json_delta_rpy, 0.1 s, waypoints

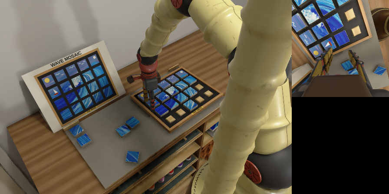R 611 88 95, 1 -1 -100, -100 9 -1, 59. Base. Camera -160 341 940, 68 -20 -70, -33 -94 -5

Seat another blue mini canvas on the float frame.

{"arm": {"position": {"x": -18.7, "y": 96.8, "z": -20.0}, "rotation": {"roll": 0.4, "pitch": 0.1, "yaw": 26.9}}, "base": {"forward": 0.3, "left": -0.9, "turn_left": 0.0}}
